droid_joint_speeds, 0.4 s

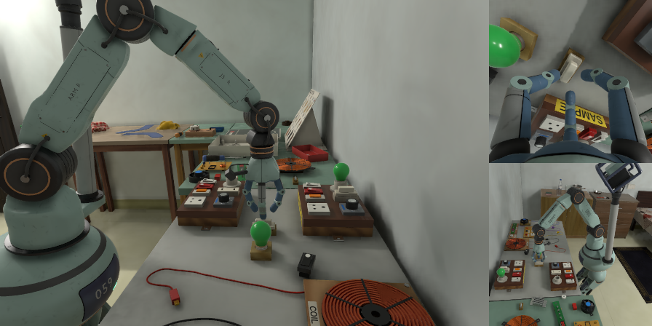R joints -20 25 104 -4 44 -68, 447 166 68, 0 0 -100, -1 100 0, 38, tips 0 -27 147, 23 14 147, -24 13 147. Torso joints 279. Base. Camera 498 -531 416, -13 95 -29, 99 12 -5

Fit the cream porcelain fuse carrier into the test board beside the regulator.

[0.01, 0.04, 0.02, 0.00, -0.06, 0.00, 0.73, 0.000, 0.000, 0.000, 0.000, 0.000, 0.000, 0.000, 0.000, 0.000, 0.000, 0.000, 0.000, 0.000]
